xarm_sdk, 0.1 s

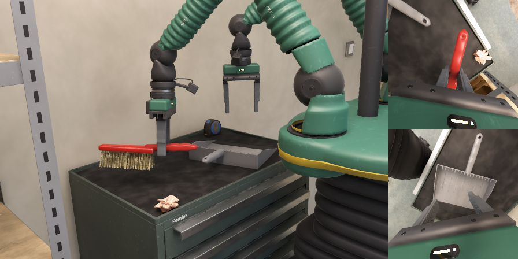R 428 38 171, 0 -1 -100, 70 72 -1, 82. L 429 368 116, -3 10 -99, -59 80 10, 21. Base. Camera -399 1002 474, 71 -65 -28, -68 -73 -4
right.set_servo_cartesian([427.9, 38.5, 171.1, -179.6, 0.2, 136.0])
right.set_gripper_position(635)
left.set_servo_cartesian([429.4, 368.0, 116.5, 174.4, 2.2, -143.8])
left.set_gripper_position(165)
base.move(0.0, 0.0, 0.0)

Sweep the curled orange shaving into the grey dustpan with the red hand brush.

right.set_servo_cartesian([428.5, 36.0, 170.9, -180.0, -0.1, 135.6])
left.set_servo_cartesian([430.3, 365.9, 117.5, 174.0, 2.4, -143.7])
left.set_gripper_position(1)
base.move(-0.1, 0.1, 0.0)
